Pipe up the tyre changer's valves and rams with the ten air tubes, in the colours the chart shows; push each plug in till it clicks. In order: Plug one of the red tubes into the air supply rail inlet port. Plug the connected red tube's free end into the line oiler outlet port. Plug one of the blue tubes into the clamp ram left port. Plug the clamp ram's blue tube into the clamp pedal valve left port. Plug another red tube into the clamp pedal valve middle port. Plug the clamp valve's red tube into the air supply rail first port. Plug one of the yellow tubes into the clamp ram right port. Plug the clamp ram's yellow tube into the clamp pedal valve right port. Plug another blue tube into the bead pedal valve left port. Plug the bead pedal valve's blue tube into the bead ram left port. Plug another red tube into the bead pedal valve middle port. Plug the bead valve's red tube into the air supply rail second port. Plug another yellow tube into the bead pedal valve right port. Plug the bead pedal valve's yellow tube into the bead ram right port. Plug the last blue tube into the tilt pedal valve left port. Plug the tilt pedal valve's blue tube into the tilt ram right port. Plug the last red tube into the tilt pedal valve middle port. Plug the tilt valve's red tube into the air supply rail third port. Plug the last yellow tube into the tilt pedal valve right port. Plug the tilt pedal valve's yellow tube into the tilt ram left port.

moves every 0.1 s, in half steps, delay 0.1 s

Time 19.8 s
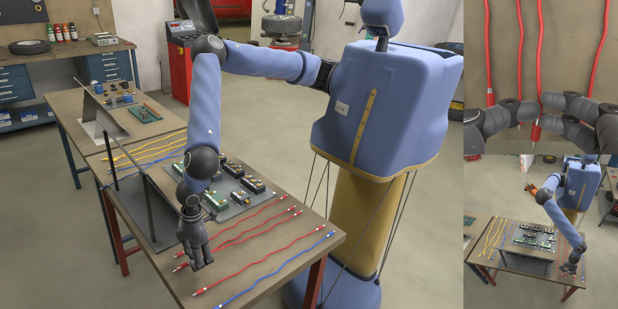C531 R472701420500600500559500419000t500489659i515508661m485509660e483564519

R513428503494506491500t500504497i500496498m500497498
R518396506488512486500e483460556
R522380505487516481500
R528370503483518473500
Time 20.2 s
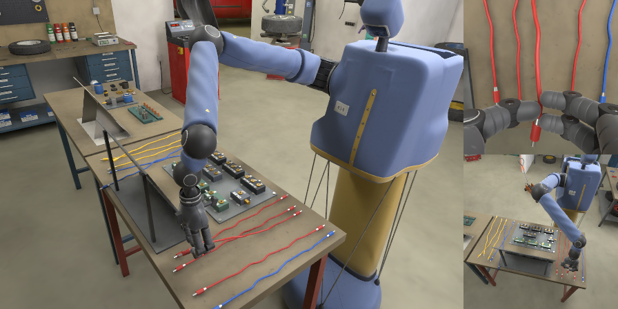C531 R475688420505600495555493417000t500488659i515508661m485509660e481557527

R530370503482520469500e468486586
R530372505483520465500e470494586
R532372504483522463500e468506588
R534372506484522459500e466522587
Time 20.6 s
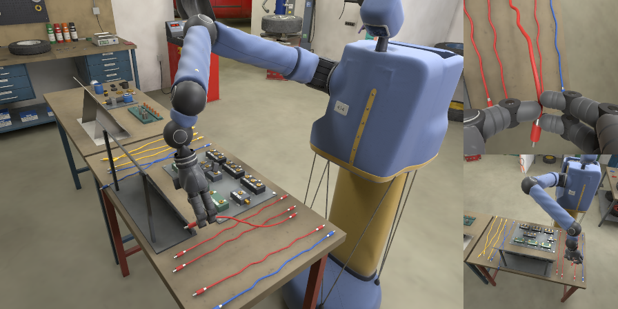C531 R482657420526594479536470412000t500488659i515508661m485509660e475552546

R534374506483522457500e467534582
R536374505484522454500e468544578
R536376512486522452500m500497499e468554578
R535380526487522450500e466572587
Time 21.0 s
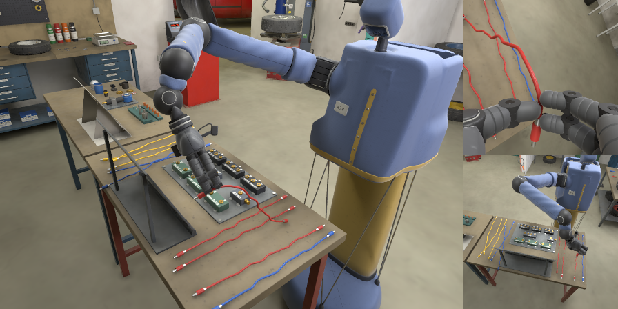C531 R489630421548579462509453412000t500488659i515508661m485509660e468557564

R534392547489522447500e466590603
R527426582495522448500e469604625
R518466613500520452500t500505497e480608641
R508508624503514464500i500496498m500496498e493594638
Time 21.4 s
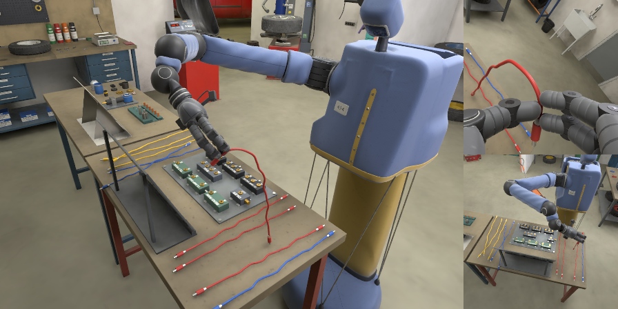C531 R495611434564557449477451416000t500489659i515508661m485510660e462572587

R501538621506510476500t500506497e505570629
R500554615510508483500i500495497
R498560616511506487500t500504498i500497498m500497499
R496562616511506487500
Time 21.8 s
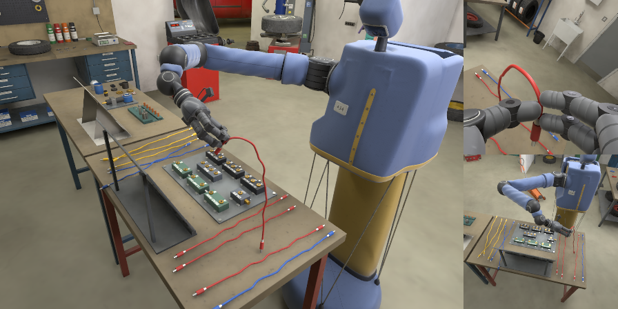C531 R495618460568550446462460416000t500489659i515508661m485509660e462587615

R494562617512506489500
R492562617512506489500t500504497m500497498e533524609
R494560615510506489500t500505497i500496498m500496498
R496560614512506489500
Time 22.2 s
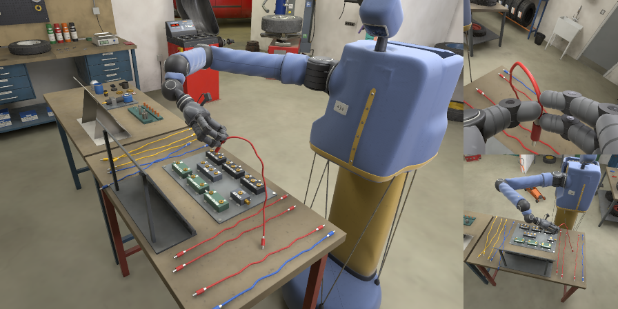C531 R494630482568548445455469416000t500489659i515508661m485510661e468595640

R496560614512506491500i500495497
R495562613512506491500t500504498i500496498m500497499
R495564611512506489500
R494572607510506489500t500504497m500497498e548510577
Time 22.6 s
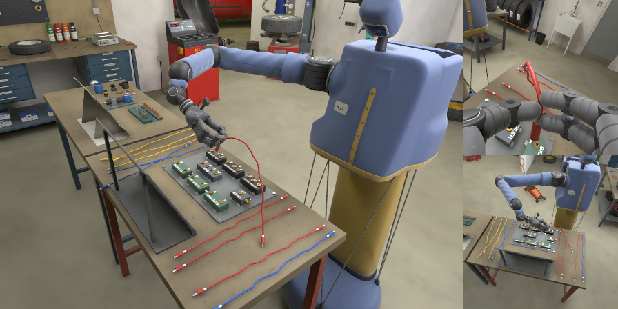C531 R492645510569547445448480417000t500489660i515508661m485510660e479600661

R494580600508504490500t500505497i500496497m500496498e545510563
R497592585508504490500e534514547
R498600566506504490500t500504497e522518532
R498598542502502493500m500497499e507518513
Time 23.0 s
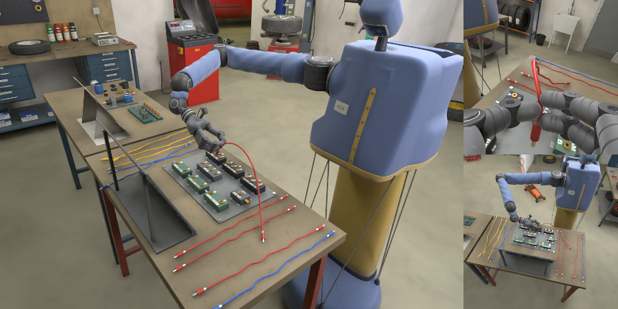C531 R491663531570544444443489419000t500489659i515508661m485509660e489603676

R499588519501500496500i500496498
R501570506500500498500
R502552501500500498500t500505497m500496498
R504526499i500495497
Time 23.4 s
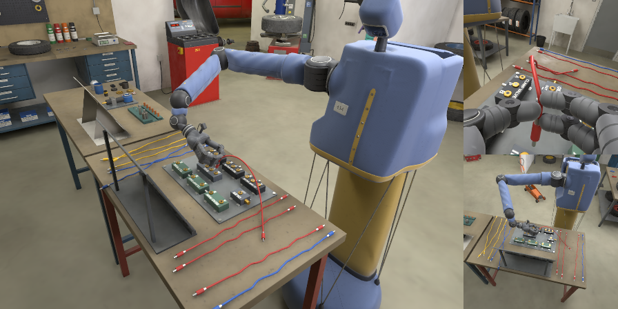C531 R490680535572541443442491419000t500489659i515508661m485509660e490607677

Rt500506497
Rt500504498i500496498m500497499
hold
hold
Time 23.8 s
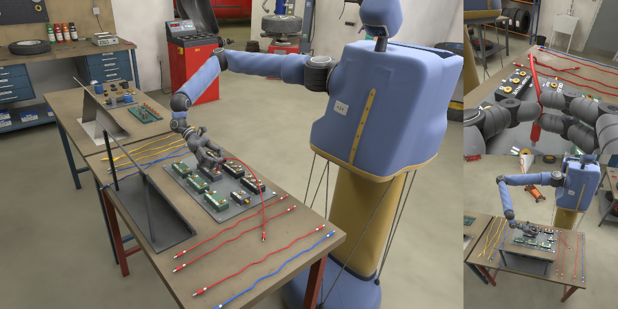C531 R490684535572541444442491419000t500489660i515508661m485509660e489608676

R502498500t500505497m500497498
Ri500496497m500496498
R502500508i500495497
R497504521t500504497i500496497m500497498
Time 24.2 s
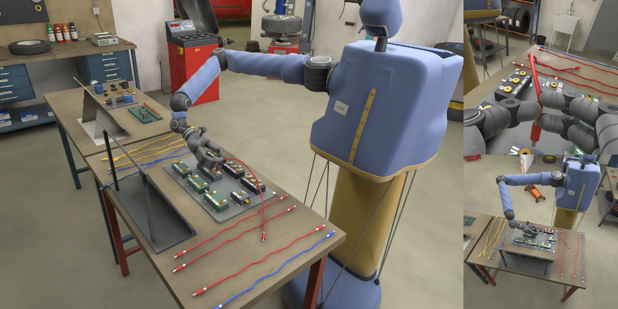C531 R490684535572541444442491419000t500489660i515508661m485509660e489608676

R498506523
R500508510
R504506499
hold
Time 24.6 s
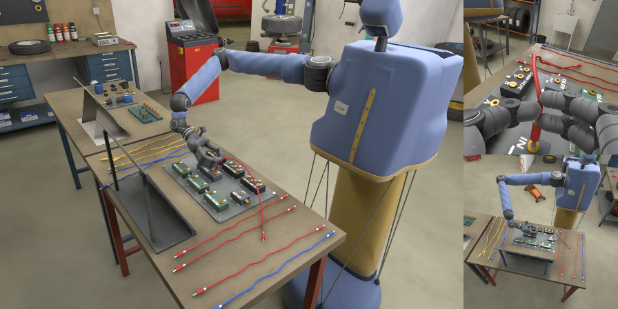C531 R489686538572541443442491419000t500488659i515508661m485509660e490608677

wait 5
R504496499
hold
hold
hold
R504502499
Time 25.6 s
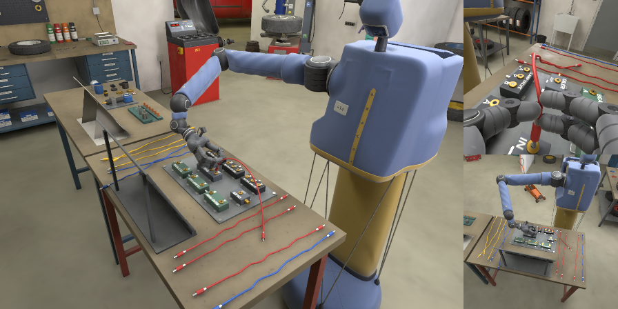C531 R490686538572541444442491419000t500488659i515508661m485509660e490608677

R505504497
R505506497
R505504497
R506504499
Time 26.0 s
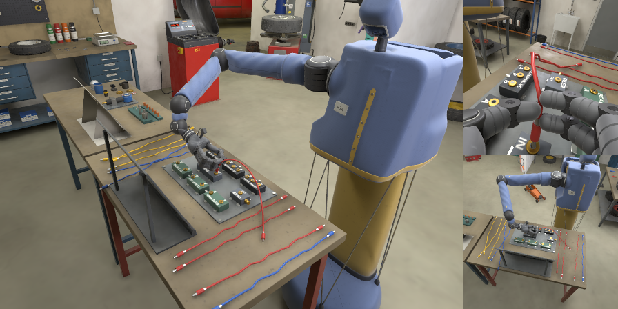C531 R490687538572541444442491419000t500488659i515508661m485509660e490608677

R504506499m500497499
R500504502
R495502505
R490500511
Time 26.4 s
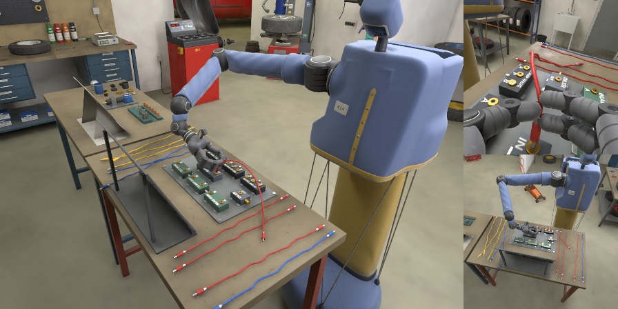C531 R490688538572541444442490419000t500488659i515508661m485509660e489608676

R487500514500500500500
R485502516
R487502516
R494504510
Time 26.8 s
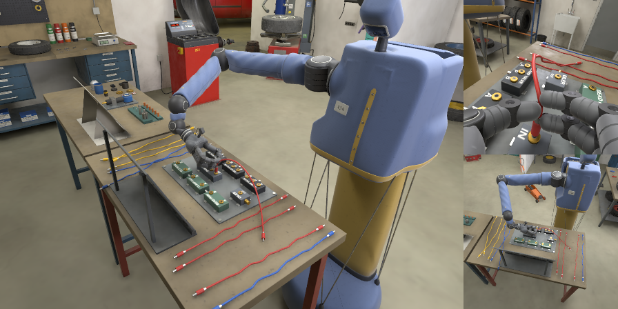C531 R487688540572541444442490419000t500489659i515508660m485510661e490608677

R500506502t500505498m500496498
Rt500505497m500495497
Rt500506497i500495498
Ri500495497
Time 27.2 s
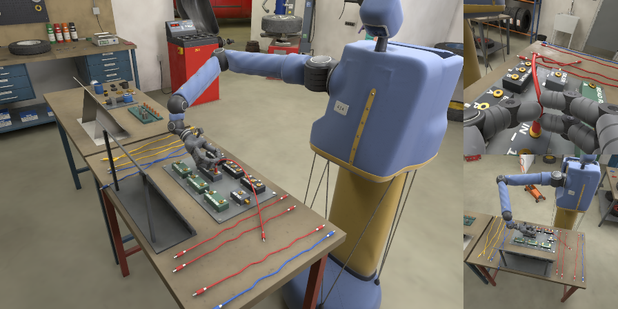C531 R486688541572541444442490419000t500489659i515508660m485510661e490608677

Rt500507496i500494497m500494497
hold
Rt500507496
R502508501t500508495i500493496m500493496
R504516501
R504520501i500492496m500492496
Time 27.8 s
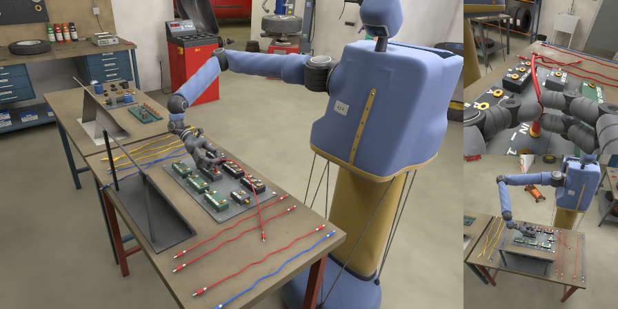C531 R486689541572541444442490419000t500490659i515508660m485510661e490608677

R505520503t500509495
R505524503
R503528503t500510494i500491495m500491496
hold
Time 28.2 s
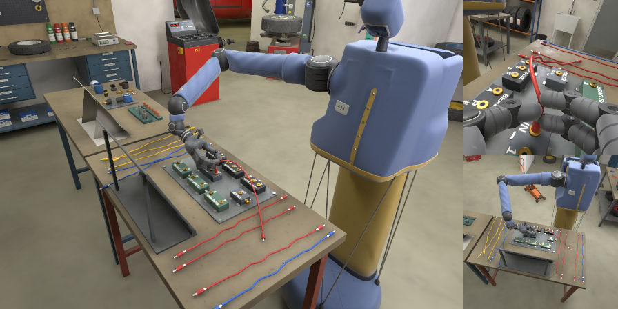C531 R486690541572541443442489419000t500490658i515508660m485510659e489609676

Ri500490495
Rt500510493
Rt500511493i500490494m500490496
R503526505
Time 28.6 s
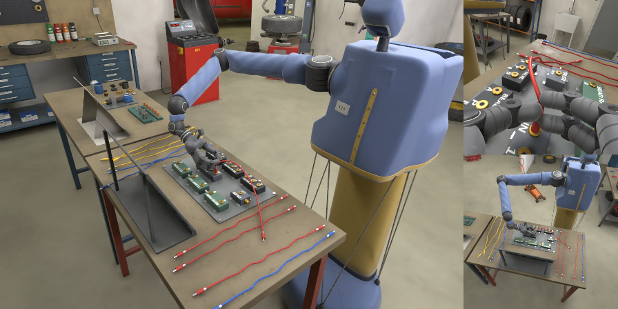C531 R486690541572541444443489419000t500490658i515508660m485510659e489609676

R507510502t500506496i500495496m500494498
R507502502t500497499i500504499m500502500
R507498502t500490501i500509500m500507501
R507496502t500489502i500511501m500508501
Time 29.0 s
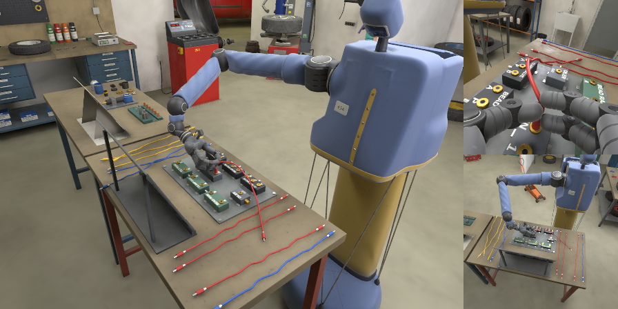C531 R486690541572541444442490419000t500491657i515508659m485511659e489609676

R499488504t500491502i500510502m500507501
R494480508t500497501
R488478511i500501500m500501500
R487474514
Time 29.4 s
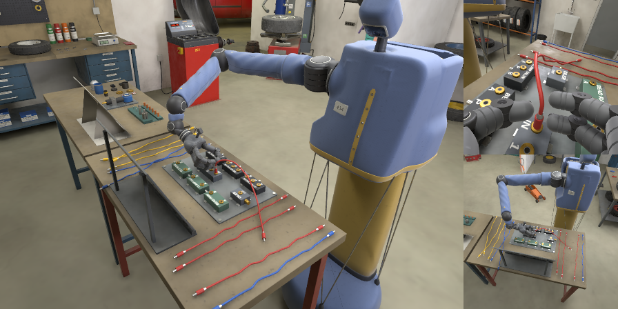C531 R485689543572541444442490419016t500480659i515519660m485518660e490608677

R492462516e504486507
R498454517e509482510
R502466510i500499500
hold
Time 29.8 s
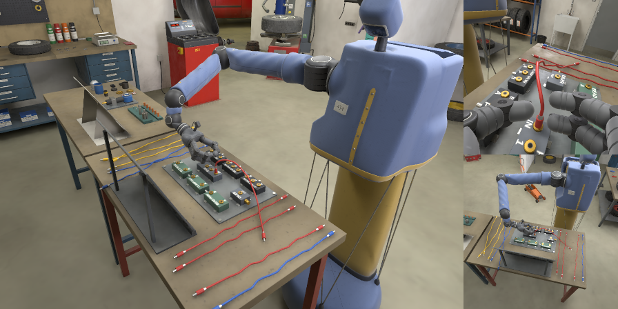C531 R483681546572541443442490419016t500480659i515519660m485519660e492606679

R504498499
hold
R499492502500500502500
R483466515502498510500
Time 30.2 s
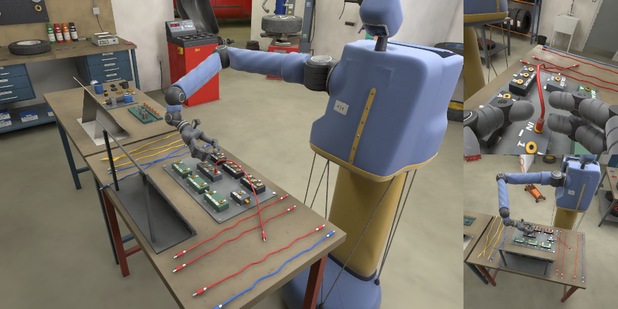C531 R483680546572541444442491419015t500480659i515518660m485519660e492605680

R466436529506498517500
R460408537508496523500
R462394536506492525500
R473406523503490522500
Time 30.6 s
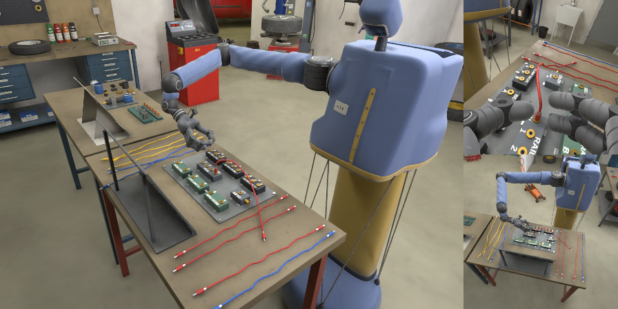C531 R476669552568550446444487418015t500480659i515518660m485519660e494602682

R488426509500492516500
R497440505499492513500
R498442507499492513500e494478491
R509438487497484521500e487468481
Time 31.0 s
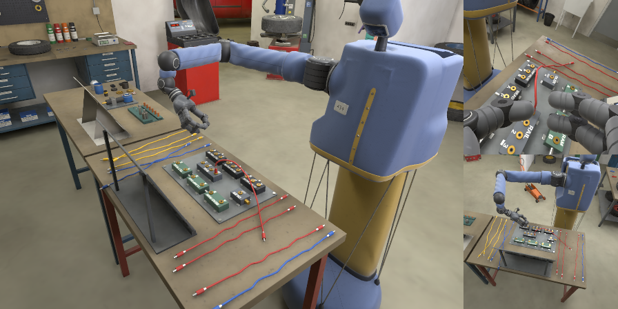C531 R471652555563559450451480415015t500480659i515518660m485519660e493598681

R531428451491472537500
R553432417486460551500
R567454397486454553500
R572484391487452549500e452466432
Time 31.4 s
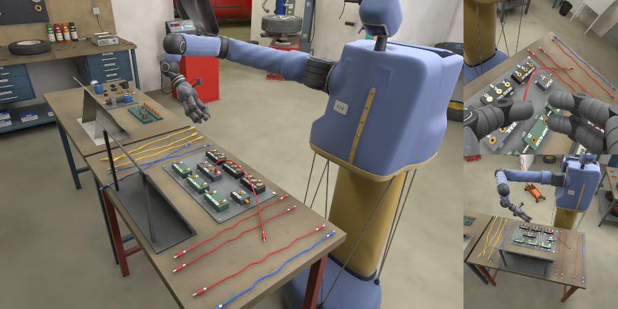C531 R476639547555571456474465410015t500480659i515518660m485519660e489591676

R571498389488452544500e451460418
R571504389490452542500
R573506389491452539500
R572508391493452537500
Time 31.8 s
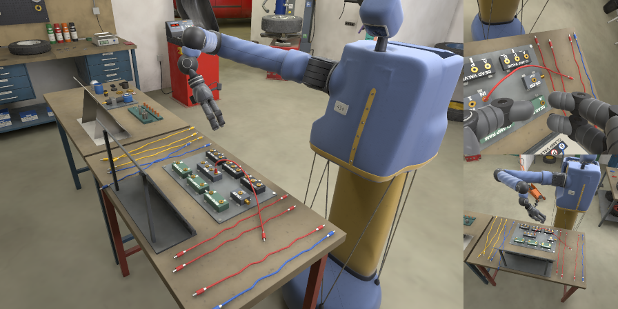C531 R490638523542585468522457413015t500480659i515518660m485519660e477582656

R569508396496452534500e455452371
R566506399498454532500e467438366
R563504406499456529500e480424371
R560506411500458527500e489428367
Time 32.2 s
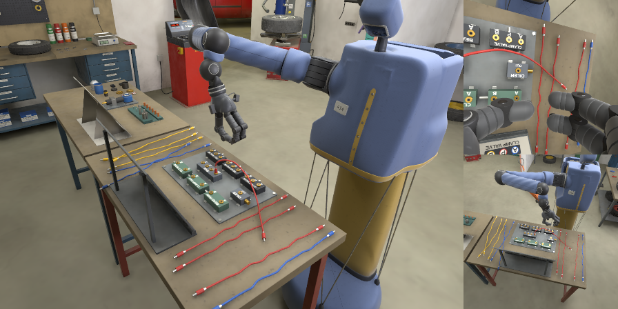C531 R504641501529593478561465429015t500480659i515518660m485519660e467570627

R559506415502458524500e494444361
R557508416503458522500e501454355
R555514414505456521500e508458352
R555526416505454521500e516468350
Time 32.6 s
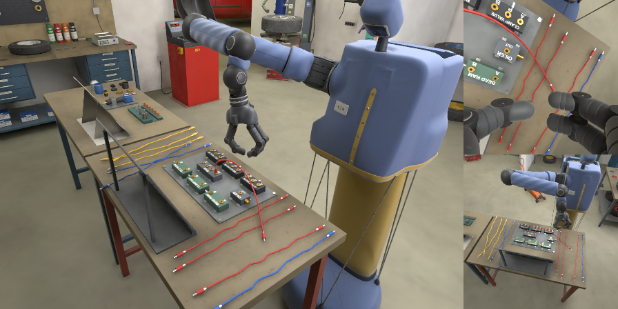C531 R516643482517598488586479453015t500480659i515518660m485519660e466556595

R556538418505454521500e522478350
R551558425506454517500e538460363
R546580435508456515500e551440376
R532594453505462511500e539474400
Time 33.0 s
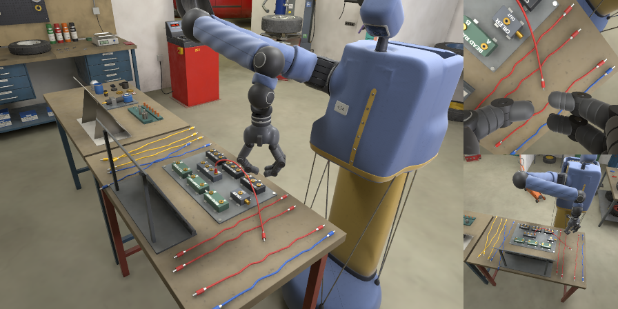C531 R527652465505600497599494485015t500480659i515518660m485519660e472547561

R518598473501470506500e510524432
R506590490499480502500
R501572498498488500500
R502546501498492500500
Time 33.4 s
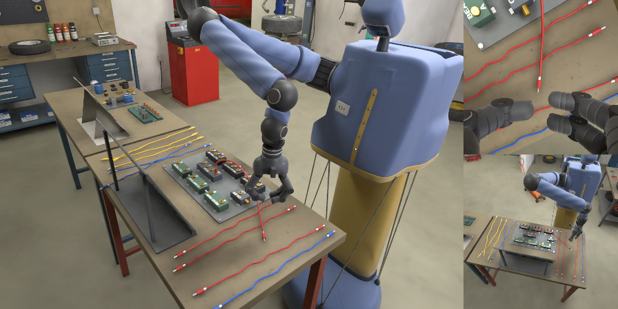C531 R531673458500600501600500509015t500480659i515518660m485519660e477547543

R504518499
hold
hold
R502502501
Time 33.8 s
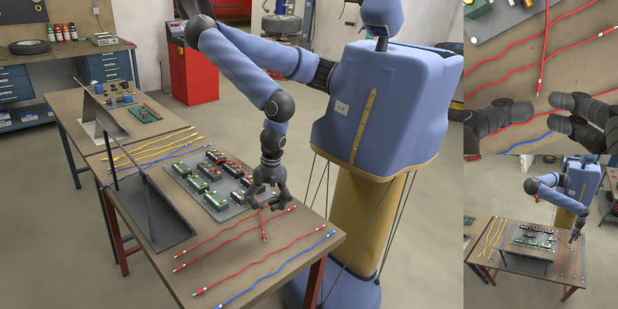C531 R531679458500600500599500512015t500480659i515518660m485519660e476552541

R500530508500504500500
R498562517e485542500
R497584521500506500500e481558499
R499586521e483560496
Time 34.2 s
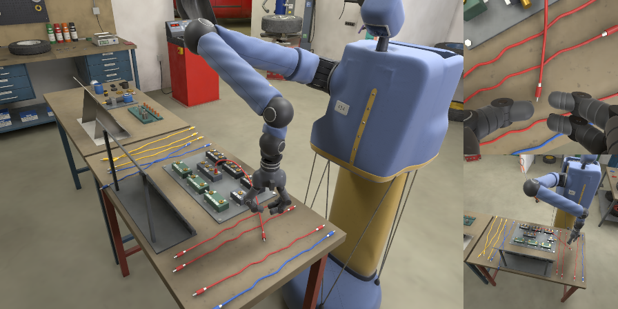C531 R531686460500600500599500511015t500480659i515518660m485519660e475556541

R500578516500504500500
R501564512500504500500
R502548508
R503538503
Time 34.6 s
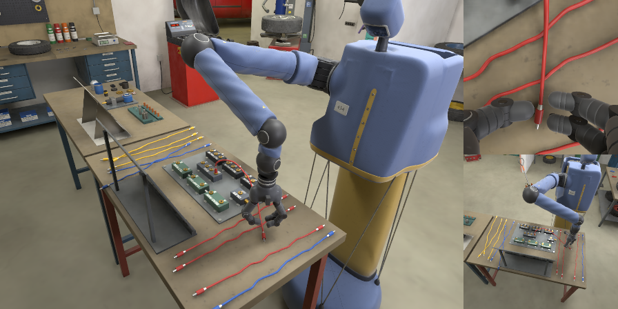C531 R530703463500600500600500507015t500480659i515518660m485519660e472568540

R502528500
R502522500
R502510500
hold
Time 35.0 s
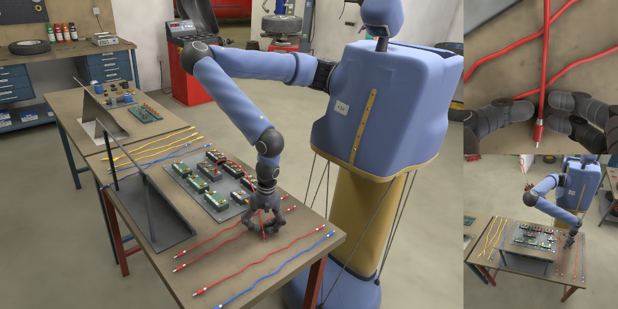C531 R530710464500600501600500507015t500480659i515518660m485519660e471573539

hold
Rt500504500i500496500m500496500
Rt500505500i500495500m500495500
R502500500i500495500m500495500
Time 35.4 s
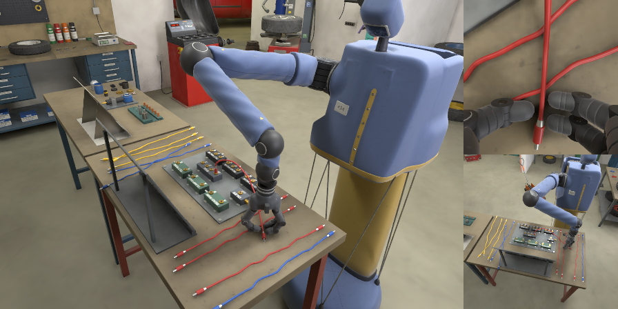C531 R530711464500600500600500507014t500481659i515518660m485518660e471574539

Rt500504500i500495500m500495500
Rt500504500i500495500m500495500
Ri500495500m500495500
Rt500504500i500495500m500500499
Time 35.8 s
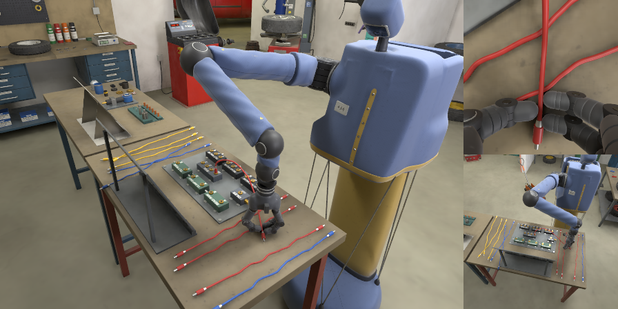C531 R530711464500600500600500507004t500485659i515512660m485512660e471574539

Rt500500499i500494499
Ri500494499m500501499
Ri500494499
Rt500501499i500499499
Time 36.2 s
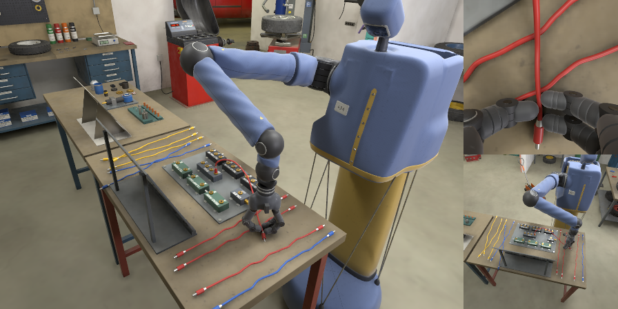C531 R530711464500600500600500507003t500485659i515509661m485513660e471574539

Rt500509495i500494496m500494497
Rt500516490i500488492m500488493
Rt500521486i500484489m500484490
Ri500484490m500486492
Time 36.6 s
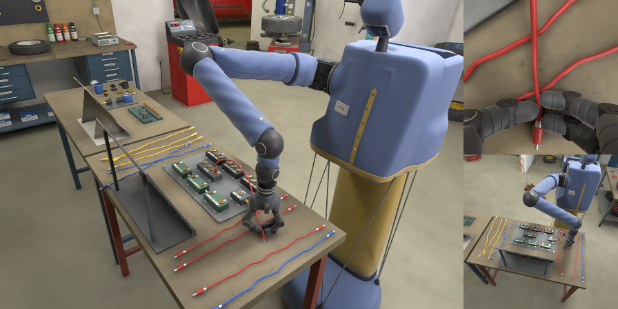C531 R530711464500600500600500507000t500487658i515507660m485510659e471574539

hold
R504496501t500518488
hold
Ri500483491
